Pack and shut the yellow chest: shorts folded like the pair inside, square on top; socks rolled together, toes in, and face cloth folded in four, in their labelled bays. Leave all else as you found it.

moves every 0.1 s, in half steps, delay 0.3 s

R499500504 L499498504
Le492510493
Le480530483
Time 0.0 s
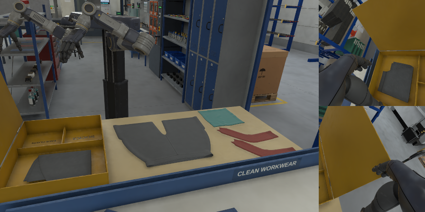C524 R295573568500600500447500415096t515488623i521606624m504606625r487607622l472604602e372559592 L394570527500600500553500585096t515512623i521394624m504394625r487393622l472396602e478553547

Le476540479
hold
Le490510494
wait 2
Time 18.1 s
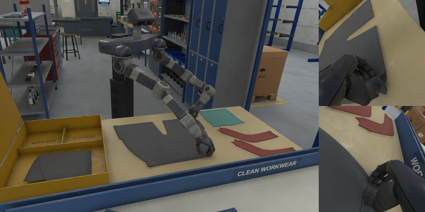C524 R568701529500600500600500503011t517541619i521564623m504570623r488573622l473574609e502629587 L567701635500600500585500553007t517455617i521436623m504430623r488427622l473426609e558644714

Rt499494503i500497500r500494500l500494500 L493504499t500515506i500498501m500499501r500499500l500499500
R492506501t499492503i500500501m500501501r500498500l500498500 Lt499521507i500493502m500496502r500497500l500498500
R490506499t499488504i500504501m500502501r500502500l500502500 L494504498t499517505i500493502m500498502r500499500l500500501
R489508501t499486504i501507502m500503502r500504500l500505500 L493506496t499511503i500493503r500501500l500501500
R489508501t499490503i501505501m500501501r500502500l500502500 L491506498t500503501i500498502m500501502r500503500l500503500
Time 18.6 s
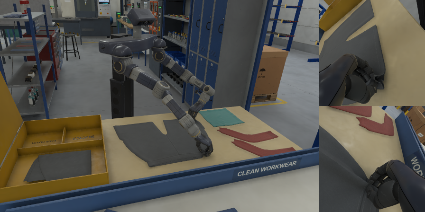C524 R567701529500600500600500503006t516541620i520560624m504564623r488563622l472565609e503629588 L566701635500600500585500553014t516466622i521438623m504434623r488431622l473429609e558644714

Rt499492502m500500501 L493506499t501493499i501500500m500499500r500506500l500505500
R492508501t499497502i500500501m500497501r500497500l500497500 L494508498t502482495i500505498m500503499r500506500l500505500
R489508501t500504499i500499500m500499500r500495500l500495500 L493506496t503473491i500510497m500505498l500504500
Rt501519494i499491497m500496498 Lt503472487i499513496m500507498
R489508501t503531486i499483494m500492497r500496500l500496500 L494504498t503476487i499513495m500507498r500501500
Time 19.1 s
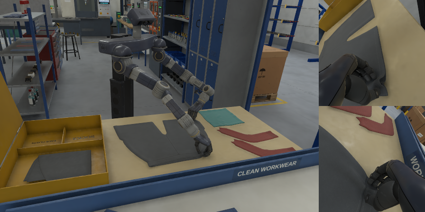C524 R566701529501600500600499503020t515531624i521564625m504566625r488566622l472567609e503629588 L565701634500600500585500553014t516466623i521438624m504435624r488437622l472434610e558644714

R489506501t504531484i499482493m500491497l500498500 L494504498t504476487i500515495m500507498r500502500l500502500
Rt504523487 L493504496t504475487m500507498
R490506502i500483494m500494498r500499500l500499500 L491504498t504474486i500517494m500507498r500502500l500503500
R489506501t504523488i500482494m500493498r500498500l500498500 L491504498t503473485m501508497r500503500l500503500
R489508501i499481493l500498500 L493504499t503473485i498518493m501509497
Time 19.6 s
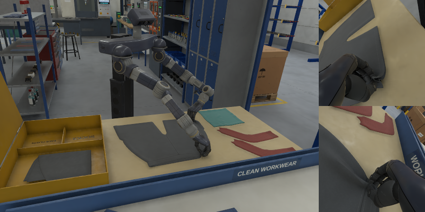C524 R564701529500600500600500503000t516546619i520560624m504560623r488560622l472562609e503630589 L564701634500600500585500553001t517456620i522440624m504440623r488440622l472438609e558644714

Rt503524486m501492497r500497500l500497500 Lr500502500l500502500
R493508502t503525486i498479492m501491497 L496506499i498519493
Lt503472484r500501500
Rm500491497r500498500l500499500 L496504499i498520492m500509496r500501500l500501500
Rt505526485i502478491m500491496l500498500 Lr500502500
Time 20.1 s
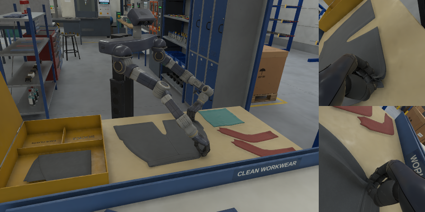C524 R563701529501600500600499503000t516547620i520560625m504560624r488557622l472559609e503630590 L563701633500600500585500553000t517456621i522440624m505441624r488443622l472441609e557645714

Rm501490496
Rm501490496r500499499
R495508503t503527484i493481492r500498499
Rl500499500 Lt503471484
Rr500499500
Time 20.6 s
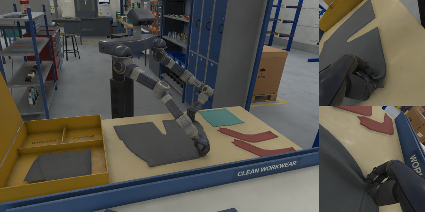C524 R563701528501600500600499503000t517547620i529557624m505559624r488555622l472556609e503630590 L563701633500600500585500553000t517456621i522440625m504441624r488445622l472442609e557645714

Ri493481492m500489496 Lt503471483l500501500
Lm500510496
Ri495480491
Rt506527484i497479490r500499500l500499500 Li498521491m501510496
hold
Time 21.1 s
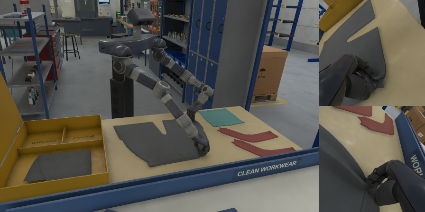C524 R563701529500600500600499503000t514547620i522558625m503559625r488554621l472555609e503630590 L563701633500600500585500553000t517455621i522440625m504441624r488445622l472443609e557645714

Ri494480491m501489495 Lt504471483
Ri490483492
hold
Ri494480491
hold
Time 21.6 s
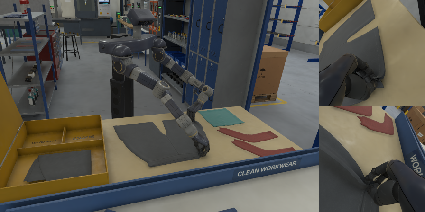C524 R563701529500600500600500503000t514548620i525557625m503559625r488553621l472555609e503630590 L563701633500600500585500553000t516455621i520440625m504442624r488445622l472443609e557645714

hold
Rt505527484i491482492m501489495r500499500
Ri490484492
Rl501499500
Ri493481491
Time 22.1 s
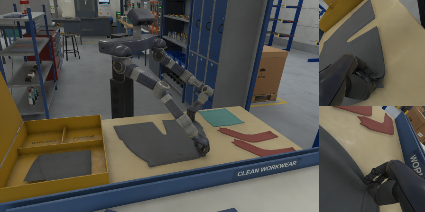C524 R563701529500600500600500503000t515548620i530554624m503558625r487553621l472555609e503630590 L563701633500600500585500553000t516455621i519440625m504442624r488445622l472443609e557645714

Rm502488495
Ri499479490
Rt510526485
hold
hold
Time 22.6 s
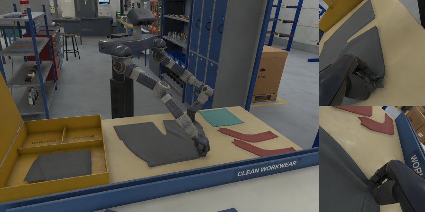C524 R563701529500600500600500503000t510550620i520557625m503560625r487552622l473554609e503630590 L563701633500600500585500553000t516455621i519440625m504442624r488445622l472443609e557645714

R496506502 L498498499501500498500
R496502502500500500500 L497486497
R494496500501500498500 L495472496501500498500
R493492502 L494464495501500496500r500501500
R493486502501498498500 L493462496
R493482502500498497500 L490460496500500497500
R493482502500500497500 L487458497501500496500
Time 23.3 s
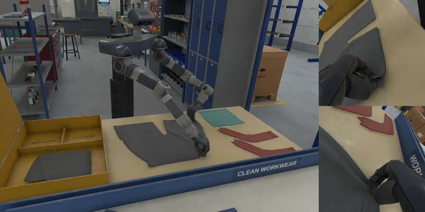C524 R563700529501600501600499503000t510550620i520557625m503560626r487552622l473554609e504630591 L563697632501600501585499553000t516455621i519439625m504442624r488445622l472443609e558643714

R493484502501500496500 L487456497502500494500
R493484499501500496500 L484454497502500494500e515478498
R491482498501500496500 L480454496502500494500e515476498
R491482498502500494500 L478454494502500491500
R491482498502500494500 L474452493502500491500
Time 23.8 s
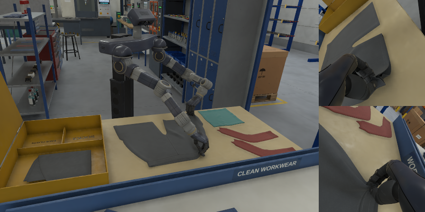C524 R561696529504600501600496504000t510550620i520557625m503560626r487552622l473554609e505629593 L560686631505600502585494553000t516455621i519439625m504442624r488445622l472443609e561639714

R489484498502500494500 L473452492502500491500
R490484499501500493500 L473454492502500494500
R490486499501500493500 L470458492504500493500
R492488501504500493500 L468462491502500491500
R490490499502500494500 L467464490502500491500e514472481
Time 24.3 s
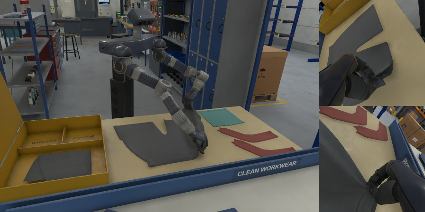C524 R560692528509600503600491503000t510550620i520557625m503560626r487552622l473554609e506628593 L554673629513599504584487552000t516455621i519439625m504442624r488445622l472443609e564634712

R491490498502500494500 L464464490504500490500
R493490499502500494500 L464466490504500490500
R490490499502500494500 L464470490502500491500
R492492501502500494500 L464472490502500491500
R492492501502500494500 L462474488502500491500
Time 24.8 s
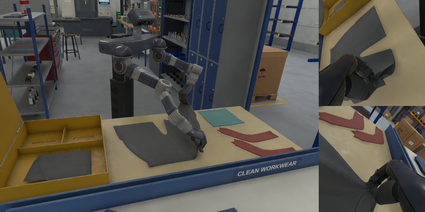C524 R558689528515599505599485503000t510550620i520557625m503560626r487552622l473554609e506628593 L546663627521597507583478552000t516455621i519439625m504442624r488445622l472443609e568627706

R492494501501500496500 L464478487502500491500
R492494501501500496500 L465480488501500493500
R494496500501500496500 L468482491501500493500
R494496500501500496500 L470484492502500494500
L478490494
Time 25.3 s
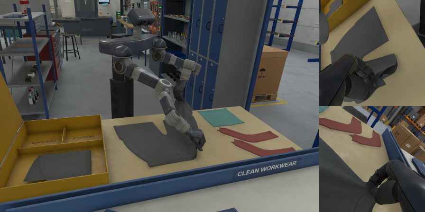C524 R556687527520598507598480503000t510550620i520557625m503560626r487552622l473554609e506627593 L536656623529595509581470551000t516455621i519439625m504442624r488445622l472443609e569621697

L490496499
hold
hold
hold
hold
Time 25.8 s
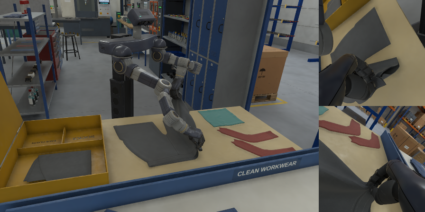C524 R556687527522597507597477502000t510550620i520557625m503560626r487552622l473554609e505628592 L531653621532594510580467551000t516455621i519439625m504442624r488445622l472443609e569619692

L499498502500500497500
hold
L497498503500500500500
hold
L499500502
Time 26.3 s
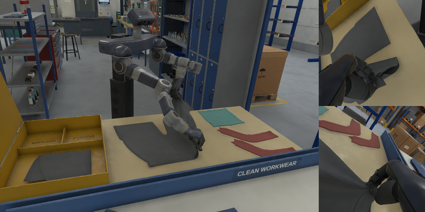C524 R556687527522597507597477503000t510550620i520557625m503560626r487552622l473554609e505628593 L532653622533594510579466551000t516455621i519439625m504442624r488445622l472443609e569619692

hold
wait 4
B497496500
B489487500
B480476500
R489496498500500497500 B472467500
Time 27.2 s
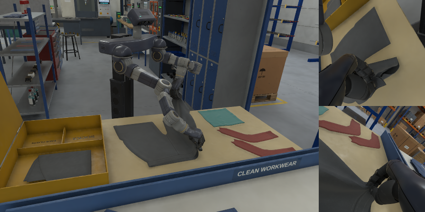C524 R556687527522597507597477503000t510550620i520557625m503560626r487552622l473554609e505628592 L531653622533594510579467551000t516455621i519439625m504442624r488445622l472443609e568619692

B467460500
R493498499 B463456500
B463455500
B465458500
B469463501
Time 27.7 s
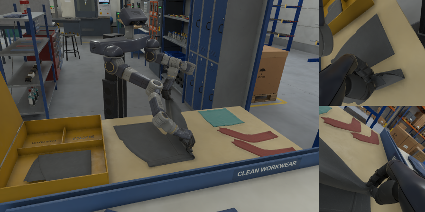C524 R535686521523597507597477503000t510550620i520557625m503560626r487552622l473554609e482628585 L511653615533594510579467551000t516455621i519439625m504442624r488445622l472443609e545619685

B476471501
B484481500
hold
L506500505
hold
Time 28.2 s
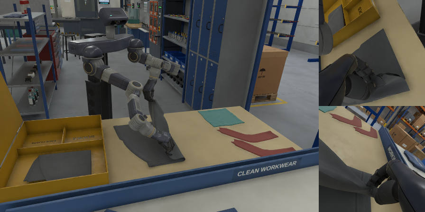C524 R510686513523597507597477503000t510550620i520557625m503560626r487552622l473554609e459628578 L485653607533594511579466551000t516455621i519439625m504442624r488445622l472443609e523619678

hold
hold
hold
hold
hold
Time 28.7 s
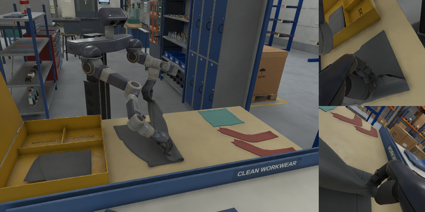C524 R511687514522597507597477503000t510550620i520557625m503560626r487552622l473554609e459628579 L486653608532594510579467551000t516455621i519439625m504442624r488445622l472443609e523619678

hold
hold
hold
hold
hold
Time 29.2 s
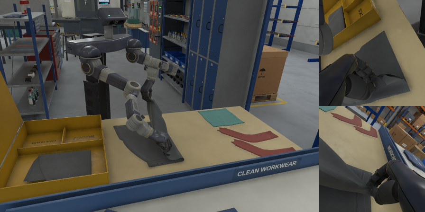C524 R510687513523597507597477503000t510550620i520557625m503560626r487552622l473554609e459628578 L485653607533594510579467551000t516455621i519439625m504442624r488445622l472443609e523619678

hold
hold
R500498503 B499499500
R505498504 B498498500
R510498506 B496496500
R515498507 B495493500
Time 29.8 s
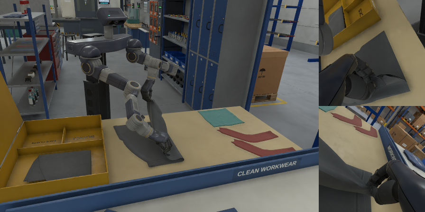C524 R510687513523597507597477503000t510550620i520557625m503560626r487552622l473554609e459628578 L485653607533594510579467551000t516455621i519439625m504442624r488445622l472443609e522619678

R518498507 B493491500
R520498507 B492490500
R525498508 B491490500
R526496510 B491489500
R525498511 B490489500
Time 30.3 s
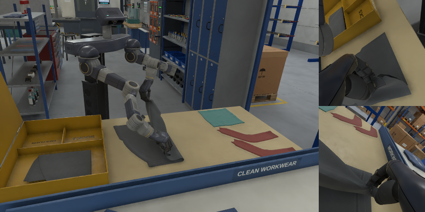C524 R510687513523597507597477503000t510550620i520557625m503560626r487552622l473554609e455627578 L481653606533594510579467551000t516455621i519439625m504442624r488445622l472443609e518619677

R523498510 B491490500
R521498510 B492491500
R518498507 B494492500
R513498506 B495494500
R507498504 B497497500
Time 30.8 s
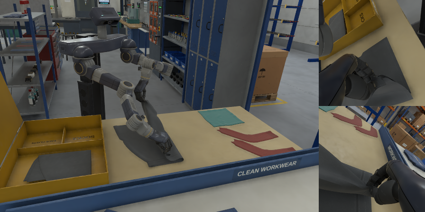C524 R510687513523597507597477503000t510550620i520557625m503560626r487552622l473554609e448627576 L473653604533594510579467551000t516455621i519439625m504442624r488445622l472443609e510619674

R505498504
hold
hold
hold
hold
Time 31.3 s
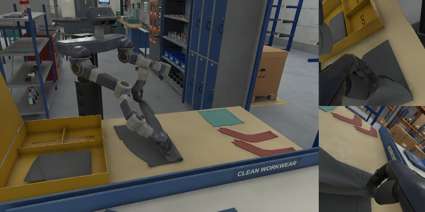C524 R510687513523597507597477503000t510550620i520557625m503560626r487552622l473554609e445627575 L471653603533594510579467551000t516455621i519439625m504442624r488445622l472443609e508619674

hold
hold
hold
R496500502500500497500 L490506499501498496500
R493500499502500494500 L479514497501496490500
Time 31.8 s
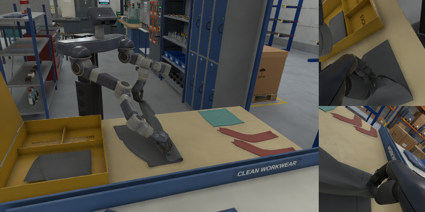C524 R510687513523597507597477503000t510550620i520557625m503560626r487552622l473554609e446627575 L471653603533594510579467551000t516455621i519439625m504442624r488445622l472443609e508619674

R491500498502500491500 L470520495501496487500
R490500496502500491500 L467522495501496487500
R489502498502500491500 L467526495501496487500
R489504498504500490500 L466528494499494486500
R490504499504500490500 L466532494500494484500
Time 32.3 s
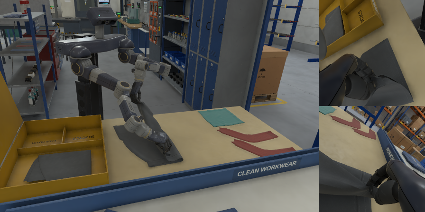C524 R509687513528596509596472502000t510550620i520557625m503560626r487552622l473554609e445627574 L466657602540591512575460553000t516455621i519439625m504442624r488445622l472443609e507619669

R490504499502500489500 L463534494502494483500
R489504498503502487500 L463538494502494483500
R489506498505502488500 L464540493502494483500
R489506498505500488500 L467540492502494483500e477502453
R490506499503498487500 L468542494500496484500e473504455
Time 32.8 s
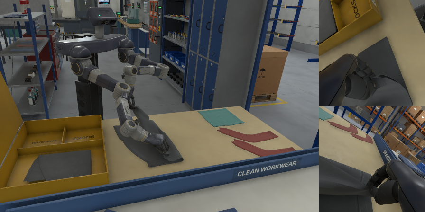C524 R507688512538592511592462501000t510550620i520557625m503560626r487552622l473554609e443629573 L457666600553584516565449556000t516455621i519440625m504442624r488445622l472443609e503619657

R490506499502500489500 L470542492500498484500e471506457
R489506501504500490500 L471544493502498486500
R489506501504500490500 L476542495502498486500
R490508499504500490500 L476542495502498486500
R493508499504500490500 L477540496501498487500
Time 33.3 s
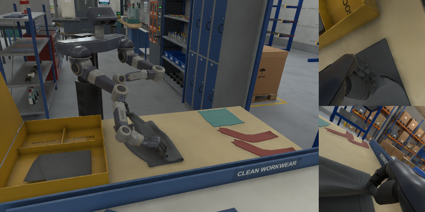C524 R504690511548587514588452500000t510550620i520557625m503560626r487552622l473554609e441632570 L449678598564574520554439558000t516455621i519440625m504442624r488445622l472443609e495621644

R493506502502500491500 L480538499502498489500
R493506502502500491500 L483534498501500490500t504470483
R494504500501500493500 L486528498499500492500
R496502502 L492516501i501522491
Lm500509496l500501500
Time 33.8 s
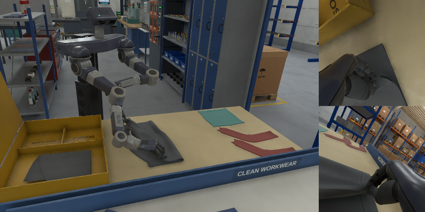C524 R503693511555582517583444498000t510550620i520557625m503560626r487552622l473554609e438634566 L444689596572566522545432557000t516455621i519440625m504442624r488445622l472443609e486626636

L500500503500500500500t503470482m500510496r500501500
R500496503 Li492520492
Lt505472483m501511495r500502500l501501500
Li492518492
Li495520491l500501500
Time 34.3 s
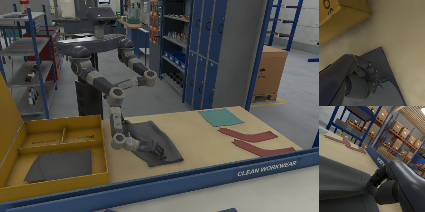C524 R502693511556581517582443498000t510550620i520557625m503560626r487552622l473554609e437635566 L443691596573564522543431557000t514452621i528444624m503441625r488446622l472444609e484627635

R500496503 L499498504
Lt509472484
Lm502514494
R500498503
hold
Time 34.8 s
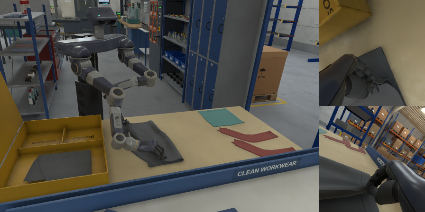C524 R503693511556581517582443498000t510550620i520557625m503560626r487552622l473554609e437634566 L443691596573564522544431557000t509452620i518442625m503439626r488447622l472445609e484627635

hold
Rt508518490i500485493m501490495r500503500l499503501 Lt510481489i502516493m502510495r500497500l500497500
Rt506496500i501499498m501501498r500512501l499510501 Lt507503500i502501498m501500498r500489500l499493500
Rt505476504i501512500m501510499r500516500l500516500 Lt506522504i502489500m501491499r500485500l500484500
Rt505472505i500515501m501511500r500511499 Lt505527504i500486500m501490499r500490499
Rt503475503i499514501m500509500r500510500l501508499 Lt503524503i500487501m500491500r500491499l500491500
Rt500490501i500506500r500506500l500506500 Lt501510500i500495500l501495500
